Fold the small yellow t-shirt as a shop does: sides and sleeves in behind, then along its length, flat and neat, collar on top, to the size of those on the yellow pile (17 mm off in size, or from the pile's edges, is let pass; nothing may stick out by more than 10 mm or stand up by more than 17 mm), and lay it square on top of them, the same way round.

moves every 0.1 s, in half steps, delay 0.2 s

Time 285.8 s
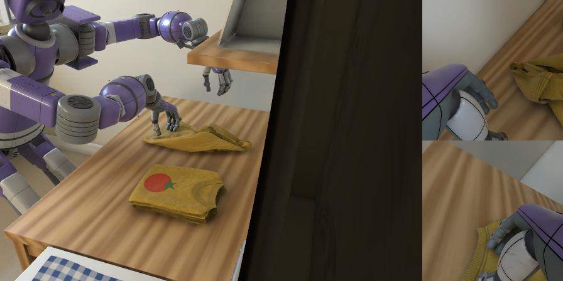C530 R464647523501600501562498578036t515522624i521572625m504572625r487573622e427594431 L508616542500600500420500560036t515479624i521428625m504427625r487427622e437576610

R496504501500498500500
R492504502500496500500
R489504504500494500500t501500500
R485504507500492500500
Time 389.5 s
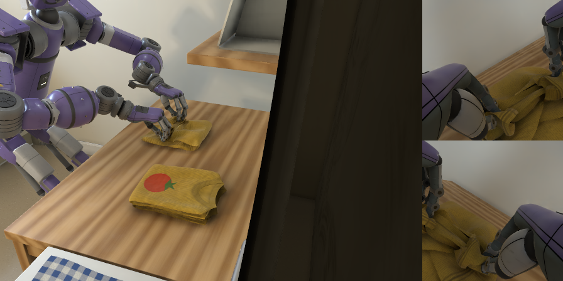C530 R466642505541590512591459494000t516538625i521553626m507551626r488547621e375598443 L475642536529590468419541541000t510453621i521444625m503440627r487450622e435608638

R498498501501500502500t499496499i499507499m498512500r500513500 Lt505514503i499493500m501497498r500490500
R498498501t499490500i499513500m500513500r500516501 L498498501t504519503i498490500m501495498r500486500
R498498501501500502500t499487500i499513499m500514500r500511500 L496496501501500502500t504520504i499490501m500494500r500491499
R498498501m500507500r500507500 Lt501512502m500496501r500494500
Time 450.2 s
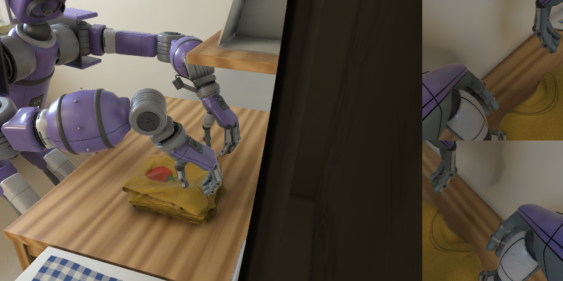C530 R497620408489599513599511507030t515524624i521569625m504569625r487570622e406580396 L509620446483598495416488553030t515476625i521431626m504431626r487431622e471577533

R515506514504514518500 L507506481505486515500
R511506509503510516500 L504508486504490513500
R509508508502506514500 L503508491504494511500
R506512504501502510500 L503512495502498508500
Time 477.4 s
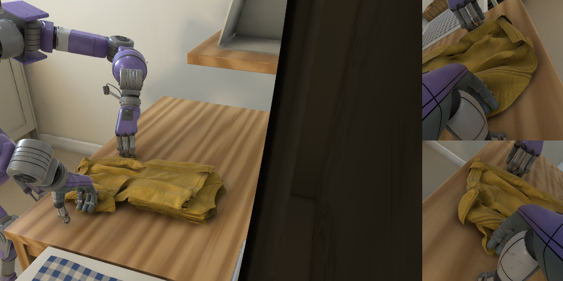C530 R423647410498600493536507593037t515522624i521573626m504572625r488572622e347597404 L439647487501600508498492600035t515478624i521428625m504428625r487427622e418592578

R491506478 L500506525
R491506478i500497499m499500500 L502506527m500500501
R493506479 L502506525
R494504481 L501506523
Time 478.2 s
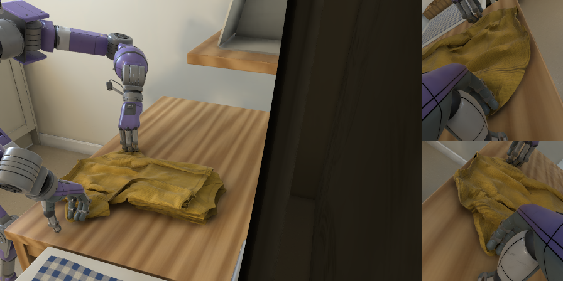C530 R420647403498600493537507593035t515522624i521571625m503572626r488572622e346597403 L439646496501600507498493600035t515478624i521428625m504428626r487427622e416591585

R498498494500500500500 L500500506499500503500
R499490496504500499500i500500501m501500500 L499494504496500501500
R499480498508500498500i500501501 L499484503494500500500
R499474498508500498500i500501500 L501476502492500501500m499500499
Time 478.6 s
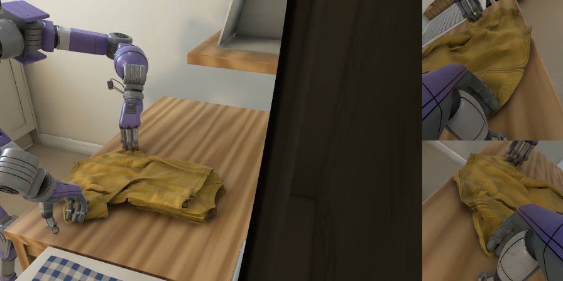C530 R420646402498600494536506593035t515522624i521571625m504572626r488572622e346596403 L439646497500600506498494600035t515478624i521428625m505428626r487427622e415591587

R499478498508500498500 L501476502492500501500
R499484498506500498500 L499484503
R500490500m500500499 L500490500498500501500
L502496499498500501500
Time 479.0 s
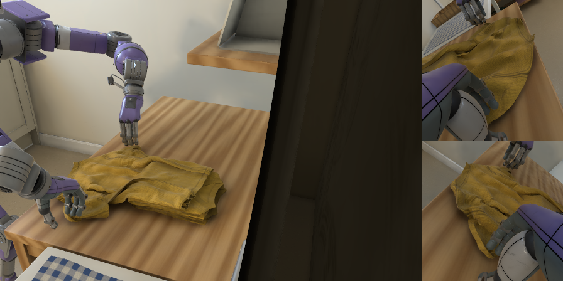C530 R420641402500600500536500593035t515522624i521572625m504572626r488572622e346595402 L439642497500600501498499600035t515478624i521428625m504429625r487427622e414590590

L500500500
hold
Rt500502500i500499500m500499500r500499500 L499500498t500498500i500501500m500501500r500502500
R504502505t500505499i500498500 L502500493500504500500t501496500i500502500m500502500
R508502512t500501500i500499500 L504502486500508500500t500499500i500501500m500501500
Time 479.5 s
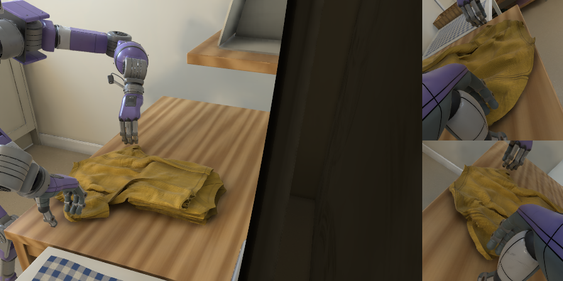C530 R420641402500600500537500593035t515522624i521572625m504571625r488572622e346595402 L439641497500600500498500600035t515478624i521428625m504428625r487427622e414590590

R513502521 L507502477500512500500t500496500i500502500m500502500
R515500527 L510502472500516500500t500501500i500500501m501500500e516496463
R518502530 L510504467500518500500i500499500e514500460
R518502530 L511504469500518500500i500499500m500499500
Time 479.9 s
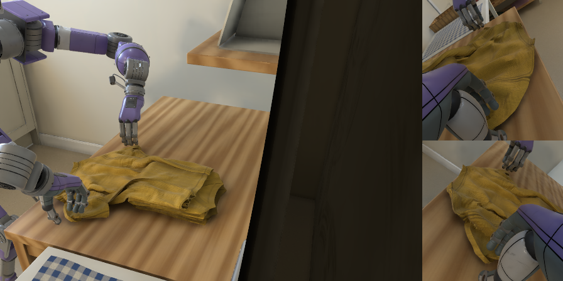C530 R422641405500600500537500593032t515524624i521570625m504571625r488571622e347596403 L440641493500600500505500600030t515475624i521430625m504430625r487429622e417590584

R514504525 L507506477500514500500
R510504518 L505506484499510498500
R505508509 L503510491
R501514504 L501514497
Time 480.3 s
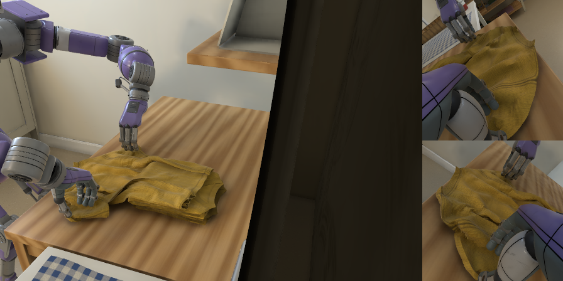C530 R425642411500600500537500593033t515523624i521570625m504570625r488571622e349596405 L442642488500600500517500599032t515477624i521429625m504430625r487429622e419592577

R500520500 L500520500
R500524500 L500522500
R500522500 L500518500
R500516500e499500498 L500512500
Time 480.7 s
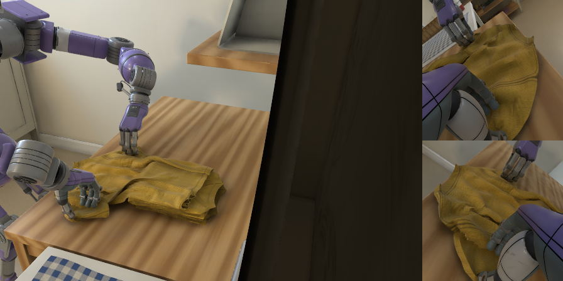C530 R425645412500600500537500593033t515523624i521570625m504570625r488571622e350598406 L442646487500600500518500598032t515477624i521429625m504430625r487429622e418594576

hold
R500504500
L500506500t500500501
Rm499501501
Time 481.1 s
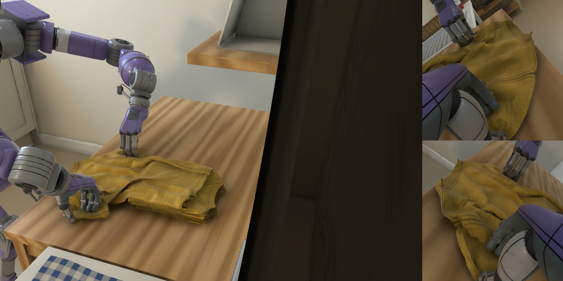C530 R425647412500600500537500593032t515523624i521570625m504570625r488571622e350598405 L443647487501600500518500598032t515477624i521430625m504430625r487429622e418594576

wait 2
R499504496t500503500i500499501m500498501r500497500 L501506504t500497500i500503500m500503500r500503500
R498504494t500505500i500496500m500495500r500495500 L502506506t500494500i500505500m500505500r500505500
R498504492t500505500r500495500 L501506508r500505500
R498506492t500505500i500494500m500494500r500494500 L500506506t500495500i500505500m500505500r500505500
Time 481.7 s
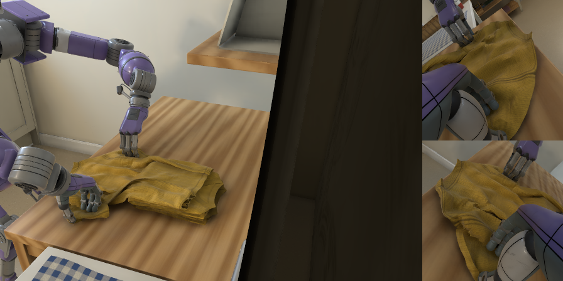C530 R425647412500600500536500593031t515524624i521570626m504569626r488570622e349598405 L443647487501600500518500598029t515475625i521431625m504431625r487431622e418594576

R498504492t500505500i500495500m500495500r500494500 L502506506t500495500i500505500m500505500r500505500
R498504492i500495500m500495500r500494500 L502506508t500495500i500505500m500505500r500505500
R498506492t500504500i500494500m500495500r500494500 L501508508t500495500i500505500m500505500r500505500
R498504492t500505500i500495500m500495500r500494500 L500508506t500495500i500505500m500505500r500505500
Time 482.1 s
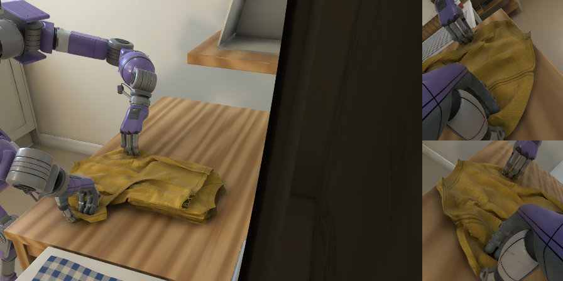C530 R425647411500600500537500593019t515530625i521564626m504562625r488563622e349598405 L443647488501600500518500598018t515470625i521437625m504437625r487437622e418594578

R497504490t500505500i500495500m500495500r500494500 L502506506t500495500i500506500m500505500r500505500
R497506490t500505500i500494500m500495500r500494500 L502506506t500495500i500506500m500505500r500505500
R496506493t500505500i500494500m500495500r500494500 L501508508t500494500i500506500m500506500r500505500
R496506493t500506500i500493500m500494500r500494499 L501508508t500494500i500507500m500506500r500505500
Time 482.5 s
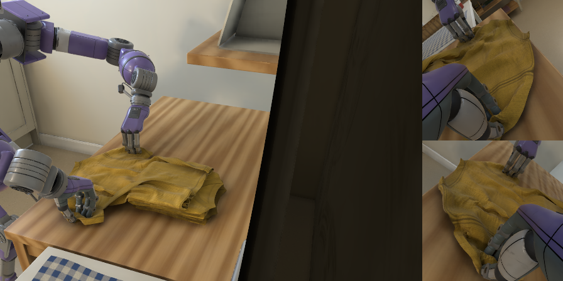C530 R425647409500600500537500593009t515535625i521559626m504557625r488555622e349598405 L443647490501600500518500598006t515464625i521443626m504443626r487443622e418594579

Rt500507499i500492499m500494499r500494499 L501508504501500502500t500494500i500507499m500506500r500506500
Rt500508499i500492498m500494499 L501508502t500492499i500508498m500507499r500506500
R499506496t500507499i500495499m501498499 Lt501489496i499508497m501505497
Rt502520493i499488495m501494497 Lt502474489i498516493m501509495
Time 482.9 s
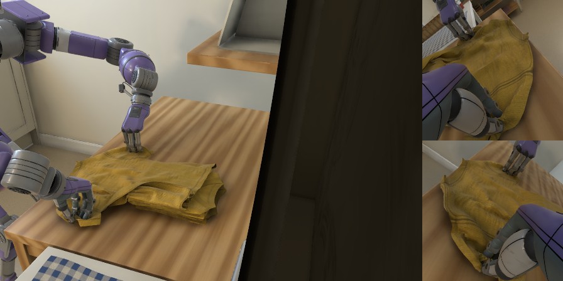C530 R424647409500600500537500593002t515536626i521554627m503553626r488548621e349598405 L443647490500600500518500598000t515462626i522446627m503447627r487449622e417594579

Rt504534484i498480491m501490494 Lt505461480i497524489m502513492
Rt505543477i497475488m501486493 Lt505458477i497526487m501515492
Rt505542477
Lm497514493
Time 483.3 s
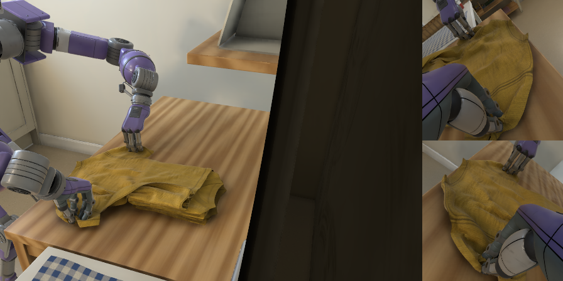C530 R424647408500600500537500593000t515538626i521552626m503552626r488547621e349598405 L443647490500600500518500598000t515460625i522448626m506448626r487453622e417594579

Ri498474487
Rt505542478
hold
R499504498 L499506504
R497500499 L499504504
R497494497 L499500504
R496490495 L499494504
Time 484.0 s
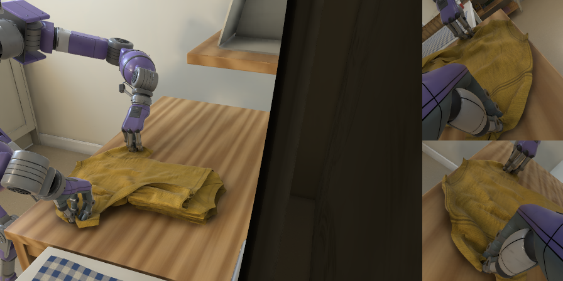C530 R424647408500600500537500593000t515539625i521553626m502551626r488547621e349597405 L443647491500600500518500598000t515460625i521448626m509448626r487453622e417594579

R496486495 L497492505
R497484497 L497490503
R496486495 L497492503
R495488491 L496494506
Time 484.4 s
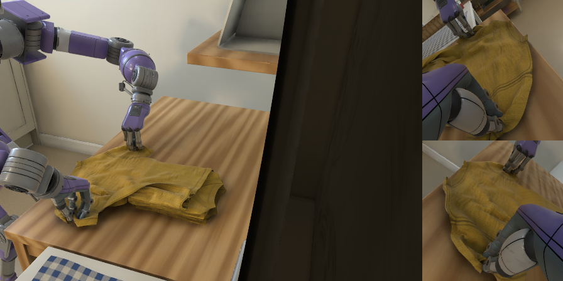C530 R423645407500600500537500593000t515539625i521553626m502551626r488547621e348597404 L443646491500600500518500598000t515461625i521448626m509448626r487453622e417594580

R493488490 L494494508e499490509
R489488487 L494494508
R489488485 L492494509
R488490483 L491496511
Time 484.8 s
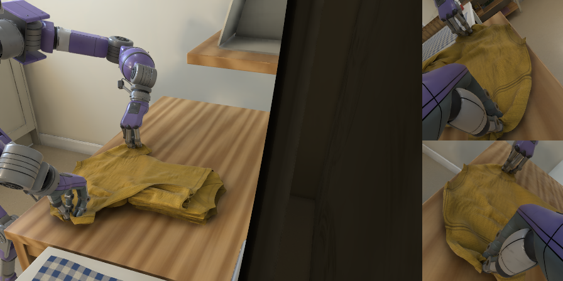C530 R422642406500600500537500593000t515539625i521553626m502551626r488547621e347595403 L442644493500600500518500598000t515461625i521448626m509448626r487453622e417592582

R488490483 L491496511
R488492483 L493496511
R489492485 L493496511
R489492487 L492498509
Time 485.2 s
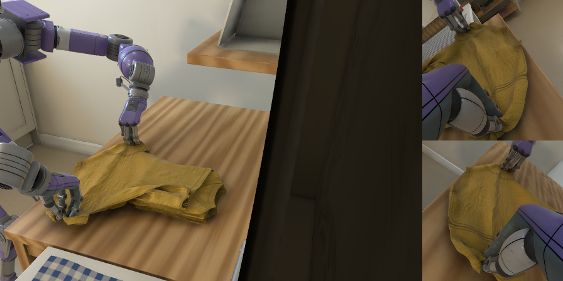C530 R419640402500600500537500593000t515539625i521553626m502551626r488547621e345594402 L440643495500600500518500598000t515460625i521448626m509448626r487453622e416592585

R493494490 L496500506
R496498493i497473487 L497500505
hold
hold
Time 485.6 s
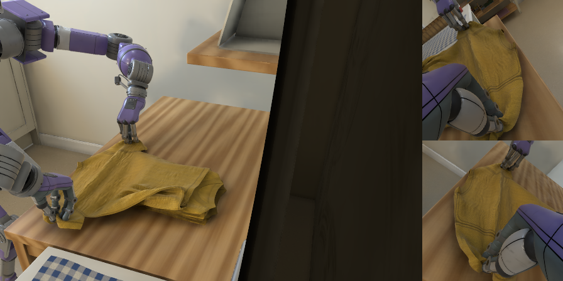C530 R417638399500600500536500593000t515539625i521553626m502551626r488547621e344593401 L439643496500600500518500598000t515460625i521448626m509448626r487453622e415591587

hold
hold
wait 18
R499496498 L499502498
R501494496 L499504496
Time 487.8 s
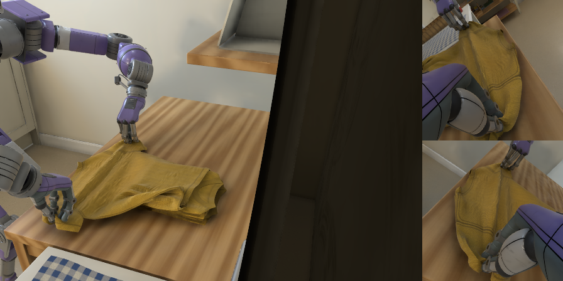C530 R417638399500600500537500593000t515539625i522553626m502550626r488547621e344593401 L439643497500600500518500598000t515460625i521448626m509448626r487453622e415591587

R500494494 L499506496
R501492496 L498508494
R503486503 L498510494
R504480511498498501500 L499510496
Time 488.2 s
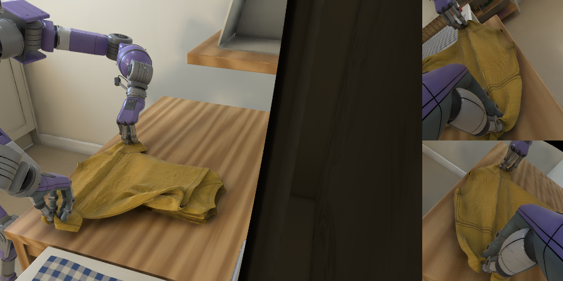C530 R417637398500600500537500593000t515539625i522553626m502550626r488547621e345593401 L438644496500600500518500598000t515460625i521448626m509448626r487453622e415592586

R505476523496496501500 L499508498
R507474529496496501500 L499506498
R508474533496496501500 L499506498
R509474535498496501500
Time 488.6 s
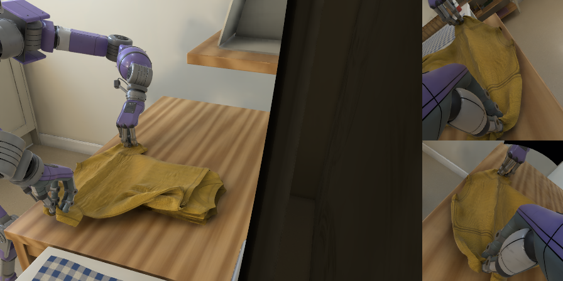C530 R419632402499600498535502594000t515539625i522553626m502550625r488547621e345591401 L438646495500600500518500598000t515460625i521448626m509448626r487453622e415593585

R509476535498496501500 L498504501
R508476533498496501500
R508478533 L500502500
R508482533501498502500e507490502
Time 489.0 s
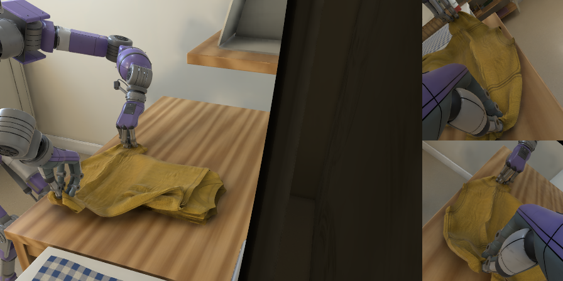C530 R420627410499600495532505595000t515539625i522553626m502550625r488547621e347590401 L438646495500600500518500598000t515461625i521448626m509448626r487453622e415593585

R509486535501498502500
R509490535498498501500
R510496537498498501500
R508502539498496501500
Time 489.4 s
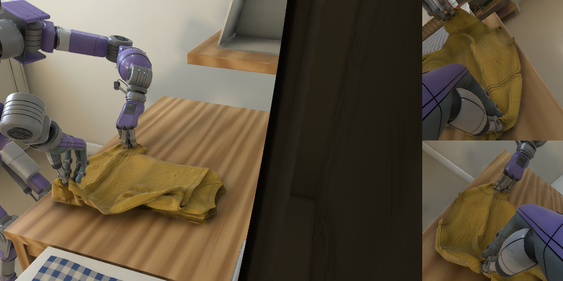C530 R422623417498600495530506595000t515539625i522553626m502550625r488547621e348589402 L438646495500600500518500598000t515461625i521448626m509448626r487453622e415593585

R509508541
R511512541498498501500
R510512539498498501500
R510512537498496501500
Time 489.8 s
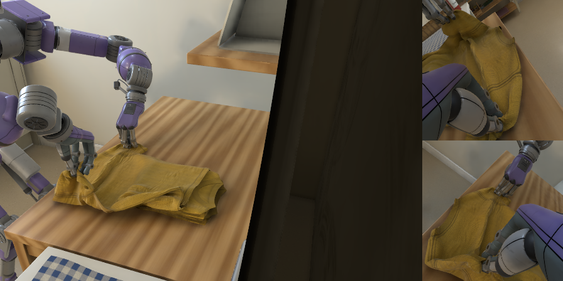C530 R424625426498600493528507596000t515539625i522553626m502550625r488547621e351590404 L438646495500600500518500598000t515461625i521448626m509448626r487453622e415593585

R509514535
R508516533498498501500
R508518531498498501500
R508518531
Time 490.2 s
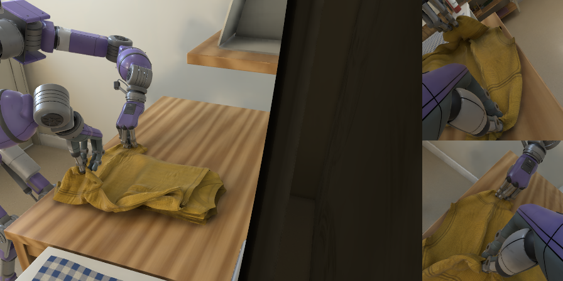C530 R426628434497600492526509596000t515539625i522553626m502550625r488547621e353592406 L438646495500600500518500598000t515461625i521448626m509448626r487453622e415593585

R507520529498498501500
R505520523497498499500e506502504
R505522522497498499500
R504522520498498501500
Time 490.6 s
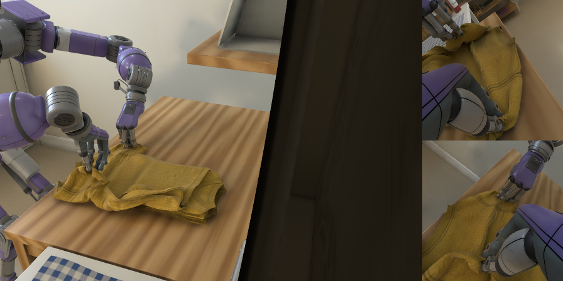C530 R428632440497599490525510596000t515539625i522553626m502550625r488547621e355594408 L438646495500600500518500598000t515461625i521448626m509448626r487453622e415593585

R504526520500496500500
R505526515500498500500
R504524511498498501500
R502520508
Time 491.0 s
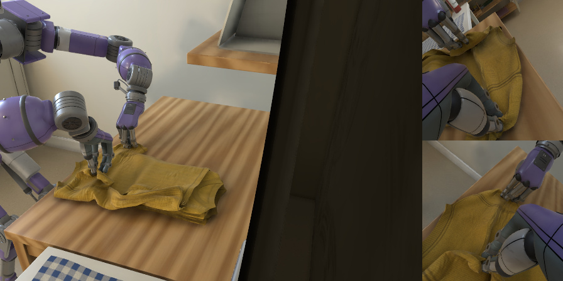C530 R428637444498599489523511597000t515539625i522553626m502550625r488547621e357596410 L438646495500600500518500598000t515461625i521448626m509448626r487453622e415593585

R501518504
R501514502
R500510500
R500508500
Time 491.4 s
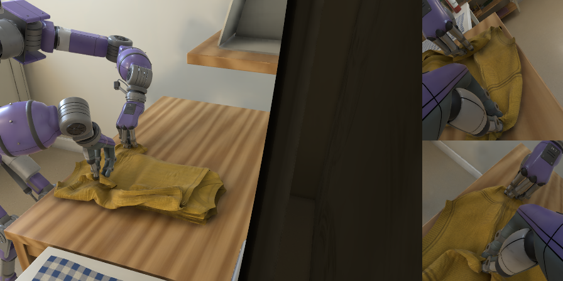C530 R429641445497599488522512597000t515539625i522553626m502550625r488547621e357598411 L438646495500600500518500598000t515461625i521448626m509448626r487453622e415593585

hold
R500502500
hold
hold
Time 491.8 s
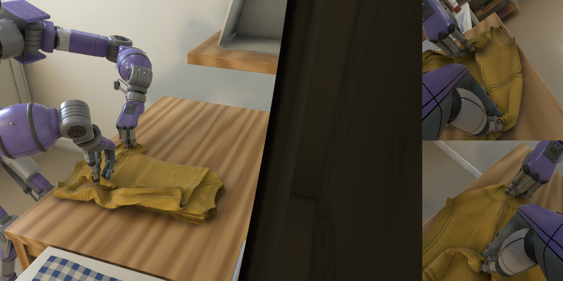C530 R429642445498599488522512597000t515539625i522553626m502550625r488547621e357598411 L438646495500600500518500598000t515461625i521448626m509448626r487453622e415593585

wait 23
R501500502
R501502504
R502504508502500499500
R503504510
R504504511502500499500
R502504512
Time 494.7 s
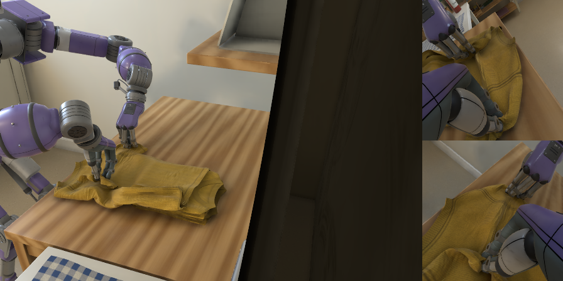C530 R429643446498599489522511597000t515539625i522553626m502550625r488547621e357599412 L438646495500600500518500598000t515461625i521448626m509448626r487453622e415593585

R501502510
R502502506502500499500
hold
hold
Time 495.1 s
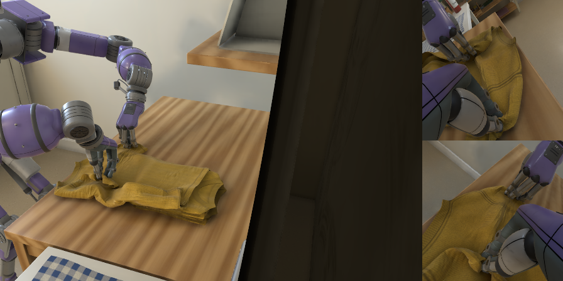C530 R430643448498599490522510597000t515539625i522553626m502550625r488547621e358599412 L438646495500600500518500598000t515461625i521448626m509448626r487453622e415593585

hold
R501500502t505541478i496474487
R501500504t503529486i497484493m502495496r500504501
R502500506t501507496i499500499m502505499r500508500
R502500506t500493499i500507499m501511500r500512500
